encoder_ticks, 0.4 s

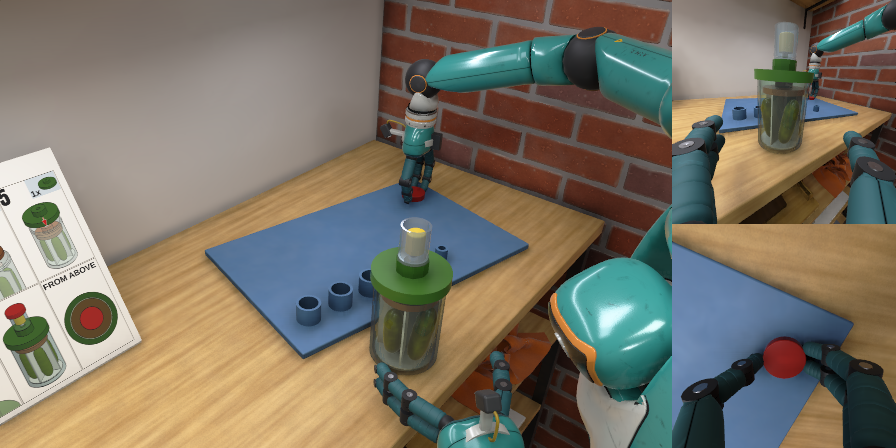R joints 54 81 -64 60 99 -72 90, 433 -611 28, 0 0 -100, -18 -98 0, 42, tips 0 -30 145, 12 29 146, -12 29 146. L joints 3 30 -49 125 27 -11 80, 292 -66 81, 51 -86 -3, -86 -51 1, 126, tips 0 75 145, 12 -74 147, -12 -74 146. Torso joints 487. Base. Camera 265 471 609, 25 -81 -53, -95 -31 2
2662,2971,1316,2734,3172,1228,3077,42,0,-30,145,12,29,146,-12,29,146,2086,2387,1487,3470,2357,1924,2955,126,0,75,145,12,-74,147,-12,-74,146,487,0,0,2048

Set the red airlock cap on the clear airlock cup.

2671,2993,1323,2764,3172,1210,3086,25,0,-19,143,12,20,144,-12,21,144,2085,2387,1487,3470,2357,1925,2955,126,0,75,145,12,-74,147,-12,-73,146,487,0,0,2048
